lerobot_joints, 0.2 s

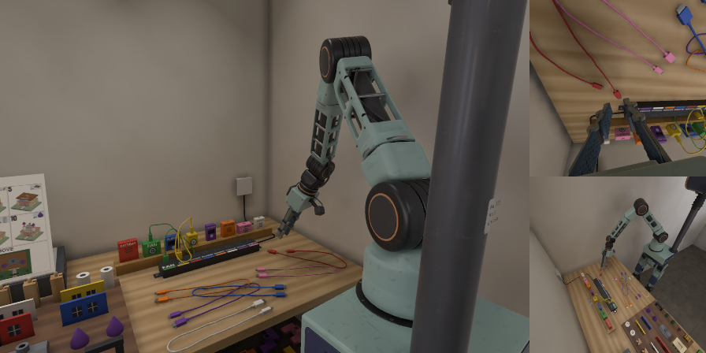R joints 22 38 -9 108 66 27 79, 567 -197 101, 45 12 -88, -26 97 0, 28. Torso joints 434. Camera -192 448 518, 78 -58 -22, -59 -80 0
{"j1.pos": 22.0, "j2.pos": 38.4, "j3.pos": -9.3, "j4.pos": 108.3, "j5.pos": 65.5, "j6.pos": 27.2, "j7.pos": 78.5, "grip.pos": 20, "t1.pos": 433.9}

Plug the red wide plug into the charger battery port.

{"j1.pos": 26.0, "j2.pos": 40.1, "j3.pos": -5.5, "j4.pos": 107.9, "j5.pos": 70.0, "j6.pos": 27.0, "j7.pos": 71.2, "grip.pos": 20, "t1.pos": 433.8}
